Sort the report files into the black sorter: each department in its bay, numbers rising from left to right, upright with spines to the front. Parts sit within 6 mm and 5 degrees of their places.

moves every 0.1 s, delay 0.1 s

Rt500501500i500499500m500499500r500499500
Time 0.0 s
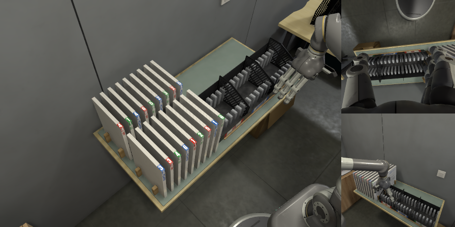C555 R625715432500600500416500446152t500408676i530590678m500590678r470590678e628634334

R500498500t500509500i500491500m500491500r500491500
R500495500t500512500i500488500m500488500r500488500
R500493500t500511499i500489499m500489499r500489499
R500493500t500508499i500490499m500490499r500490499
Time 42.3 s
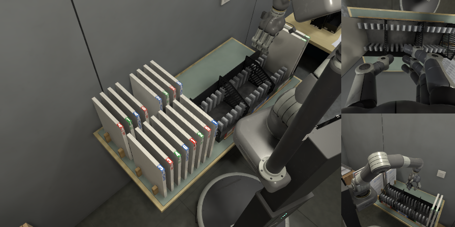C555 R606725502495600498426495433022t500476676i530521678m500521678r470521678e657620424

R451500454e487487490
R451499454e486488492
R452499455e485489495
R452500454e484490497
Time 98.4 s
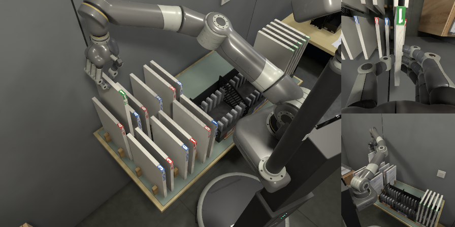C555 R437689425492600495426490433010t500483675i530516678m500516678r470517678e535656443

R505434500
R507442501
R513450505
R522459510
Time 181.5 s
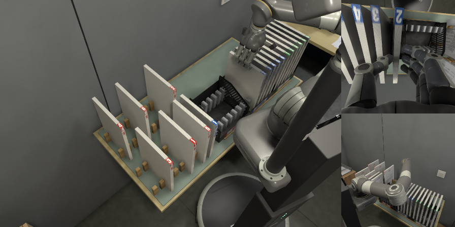C555 R587733488495600496427494432022t500475675i530520678m500520678r470519677e678664444

R476483474r500502501e490496509
R467488465i500501501m500501500e487498514
R460492458t500500501e480499521
R457495454e475501526
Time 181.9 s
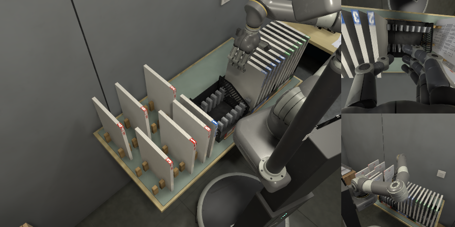C555 R575727475496600496427494432021t500477675i530521678m500521678r470521678e674662448

R456498453e470501529
R456500453e463503532
R456500452e456504534
R455500452499501501500e450502533
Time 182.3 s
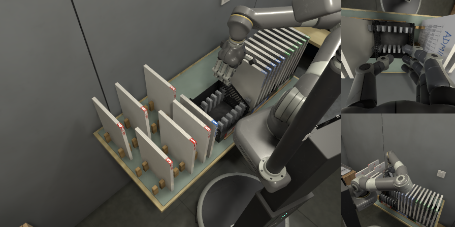C555 R556726454496600496427495432022t500476676i530521678m500521678r470521678e660661460

R455501453e443499530
R456502453e438499527
R458506455e436501522
R462509460e440503517
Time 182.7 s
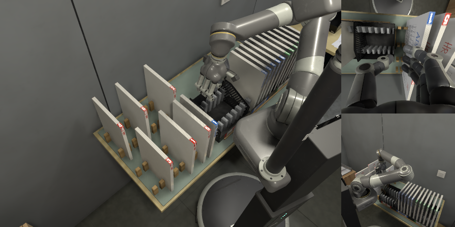C555 R537726434496600496426495433022t500476676i530521679m500521678r470521678e635660473

R471511469e452505511
R480510479e467505506
R489507488e481505503
R494504494e491504502
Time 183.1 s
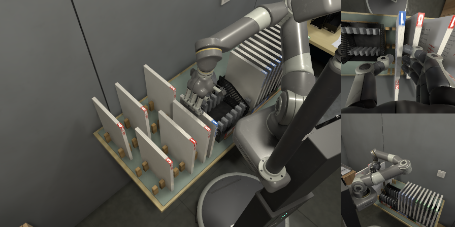C555 R526731421496600496426495433022t500476676i530521679m500521678r470521678e613661478

Re498503501
hold
hold
hold
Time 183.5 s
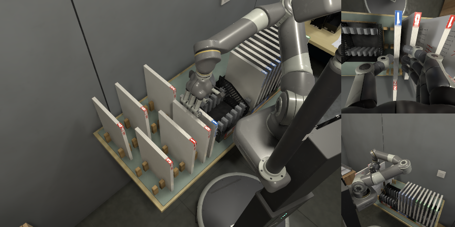C555 R525731421495600496426494433022t500476676i530521679m500521678r470521678e610662479

R500505500
R500511500
R501512500
R501511500
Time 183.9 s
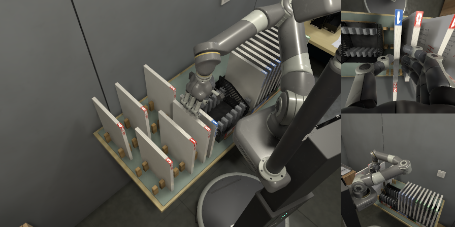C555 R525734421495600495426494433022t500476676i530521679m500521678r470521678e610663479

R500508500
R500505501
Rr500501500
Ri500501500
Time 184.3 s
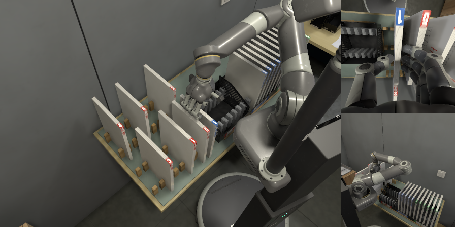C555 R525737421495600495426493433022t500476676i530521678m500521678r470521678e610664479

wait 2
R500502500t500506500i500495500m500495500r500495500
R501504501
Rt500506500i500495500r500495500
R501502501t500506500i500494500m500495500r500495500
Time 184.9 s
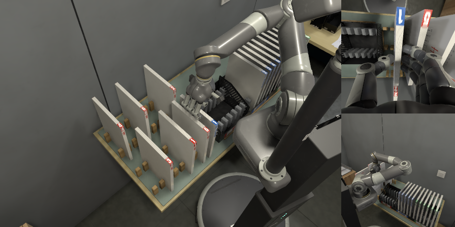C555 R525738421495600495426493433015t500479676i530518678m500518678r470518678e611664480

Rt500505498i500498499m500498499r500498499
R500502500501501500500t500512495i500494498m500494498r500494498
Rt500520491i500490496m500491496r500490496
Rt500522489i500489495m500489495r500488495
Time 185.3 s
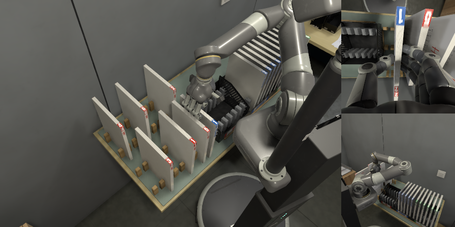C555 R526738421495600496426493433012t500481676i530516678m500516678r470516678e611664480

Ri500488495m500488495r500487495
R500500500t500522490m500489496
R500495499e499502501
R499488499e499498500
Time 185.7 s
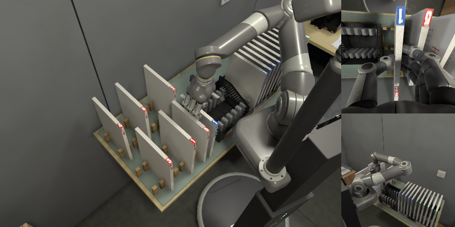C555 R526738421495600496426493433010t500482676i530516678m500516677r470516678e611664480

R499479499500500500500
R499471499
R499473499
R500480499499500500500
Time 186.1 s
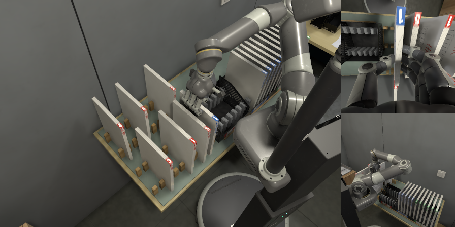C555 R525729421494600496426493433010t500482676i530516678m500516678r470516678e611661479

R500490500
R500496501
hold
hold
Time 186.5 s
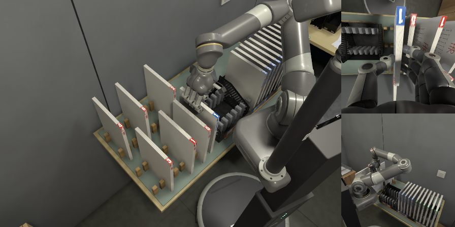C555 R525725421494600495426492433010t500482676i530516678m500516678r470516678e612659478

R501488501e503499500
R503474502499499501500
R505463504
R508457508e515483491
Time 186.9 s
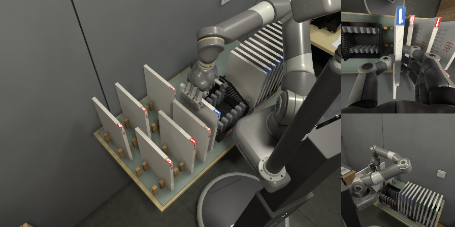C555 R526718421493600494427491433010t500482676i530516678m500516678r470516678e614658477

R513452513e521482489
R518452518e528482486
R525456525e536484483
R531463530e541488482
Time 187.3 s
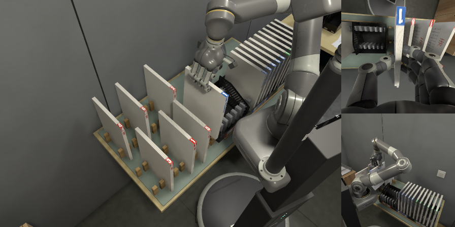C555 R532697428493600494427491433010t500482676i530516678m500516678r470516678e624650472

R535472536e546493480
R539480540e548496477
R542485543e547498474
R543487544e544497472
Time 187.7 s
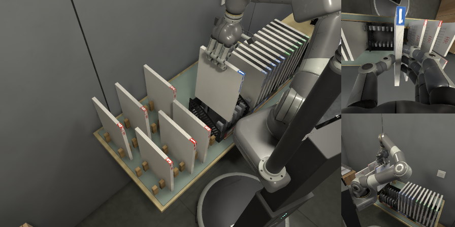C555 R548686444492600494427490433010t500482676i530516678m500516678r470516678e644648464

R543489544e539496470
R543490544e534494469
R542492543e528493470
R541494542e522492473
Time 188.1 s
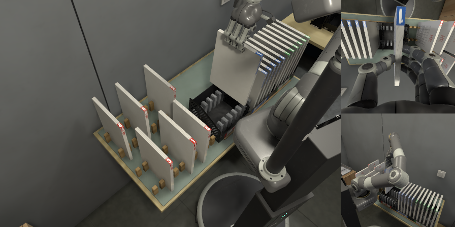C555 R567682463492599493427490433010t500482676i530516678m500516678r470516678e661648451

R537502538
R531512533
R523526524
R515536516e513521501
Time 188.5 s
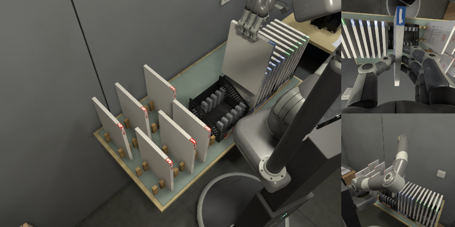C555 R582684478493600493427490433010t500482676i530516678m500516678r470516678e670647442

R508542509e512528506
R504542504e510527506
R501535501
R500525499
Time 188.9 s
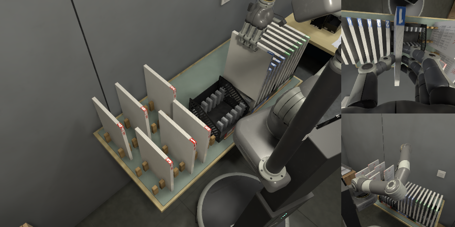C555 R585703482493600494427491433010t500482676i530516678m500516678r470516678e675657444

R500514499
R500506500
hold
hold
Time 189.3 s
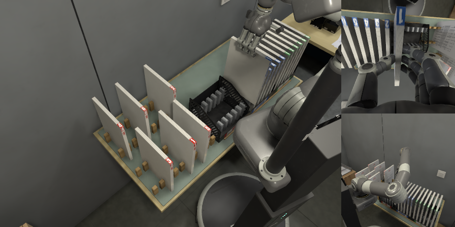C555 R585709482494600494427491433010t500482676i530516678m500516678r470516678e676661444

hold
R499503501
R499507502
R497509503
R496509504e498509507
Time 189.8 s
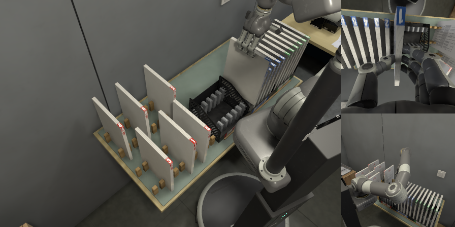C555 R585710482494600494427491433010t500482676i530516678m500516678r470516678e676662445

R497509503e499509506
R499509502500501500500
R500505500
R500501500
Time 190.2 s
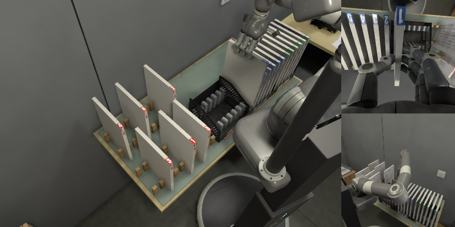C555 R583715484494600494426491433010t500482676i530516678m500516678r470516678e676666447

hold
hold
R499505500
R498514499501499501500
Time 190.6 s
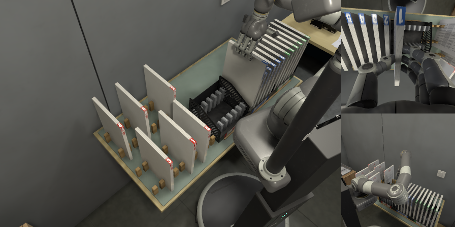C555 R583716484494600494426491433010t500482676i530516678m500516678r470516678e676666447

R498524499
R499530499501500500500e504520503
R498532497501500499500e501519505
R496530496501500498500e499515506
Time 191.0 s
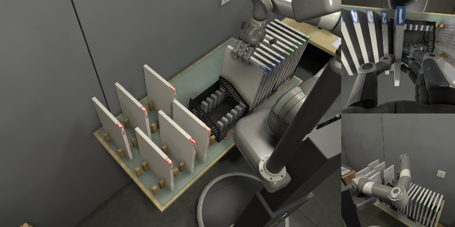C555 R583725484493600495426492433010t500482676i530516678m500516678r470516678e677672448

R496522497
R498514498500500499500
R500507499
R500503499
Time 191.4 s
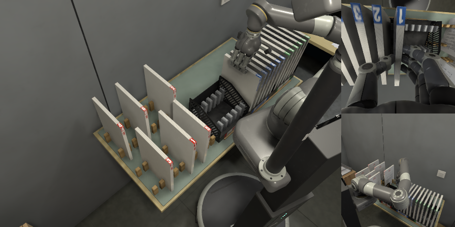C555 R581736483495600496426494433010t500482676i530516678m500516678r470516678e676677450

hold
hold
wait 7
Rt500521491m500488496r500487495
hold
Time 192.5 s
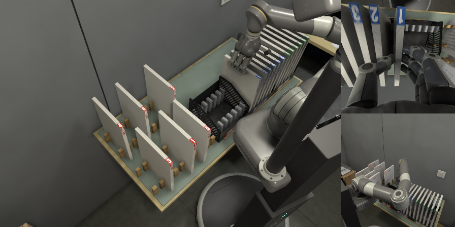C555 R581737482496600496426494433010t500482676i530516678m500516678r470516678e676677450

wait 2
R500500500t500513495i500493498m500493498r500492497
Rt500502500i500499500m500499500r500499500
Rt500499500i500501500m500501500r500501500
Rt500497500i500502500m500502500r500503500
Rt500497499i500503499m500503499r500503499
Rt500496500i500504500m500504500r500504500
Rt500496500i500503500m500503500r500503500
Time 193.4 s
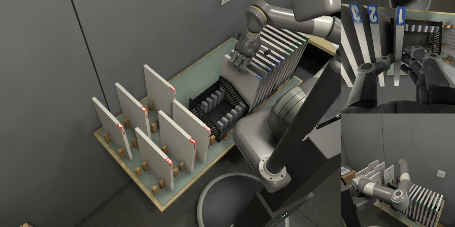C555 R581737482496600496426494433015t500480676i530519678m500518678r470519678e676677450

Rt500496500i500502500
R501498500t500496500
R501493501
R498486500
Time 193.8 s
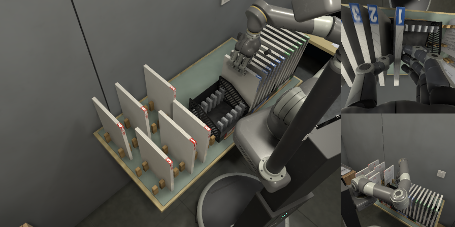C555 R581736482496600496426494433020t500477675i530521678m500521678r470521678e676677450

R491481497e492492506
R480480493t500501500e486493513
R466483489t500501500e475494523
R453488485e465494531
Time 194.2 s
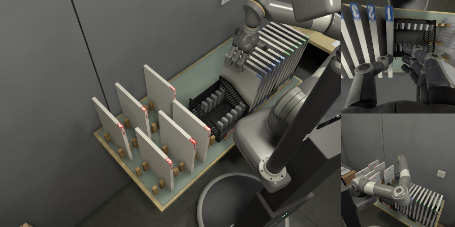C555 R575728480495600496426494433022t500476676i530521678m500521678r470521678e673673453

R443493482e455496536
R439495480e448500537
R438498480m500501500e444501534
R438500480e440502530
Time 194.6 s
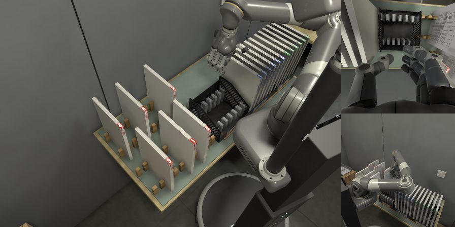C555 R551725472496600496426494433021t500476676i530521678m500521678r470521678e654671468

R438500480e438501525
R437500480e437500520
R437500480e436501515
R438500480e436502510
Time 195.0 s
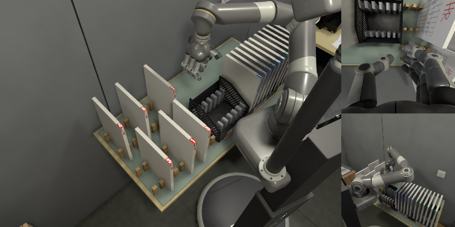C555 R523725463497600496426495433022t500476676i530521678m500522678r470521678e626671479

R438501480e436500504
R438501480e437499499
R437500480e438501495
R437500480e438500490
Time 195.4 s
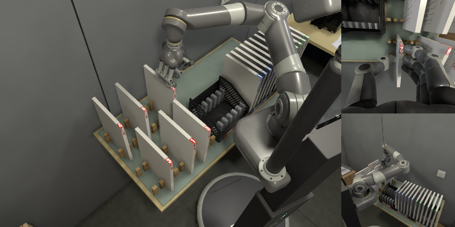C555 R496725454497600495426494433022t500476676i530521678m500522678r470521678e597670481

R438501481e439499485
R439502481e443502482
R441506481e445506479
R447510484e450508478
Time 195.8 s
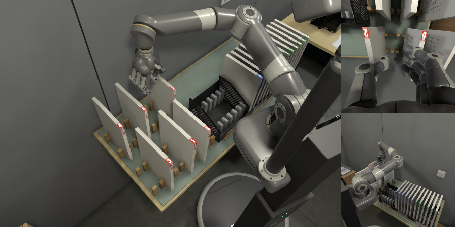C555 R469726445497600495426494433022t500476676i530521678m500522678r470521678e569669474

R459513488
R472512492
R484508497
R493505500
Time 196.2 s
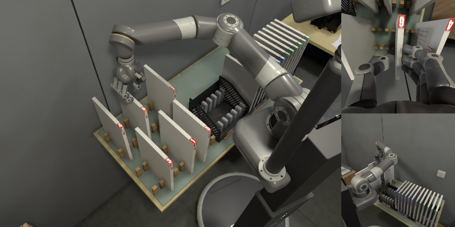C555 R452730439497600495426494433022t500476676i530521678m500522678r470521678e551672465

hold
hold
R500500501
hold
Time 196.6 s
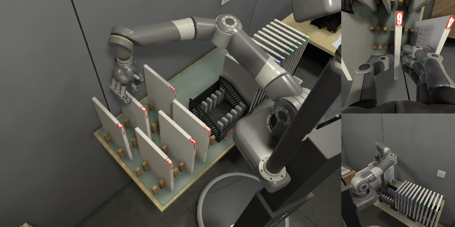C555 R451731439496600496426494433022t500476676i530521678m500522678r470521678e550672465

R500502500
R499507500
R499512501
R500513501500501500500e499510502
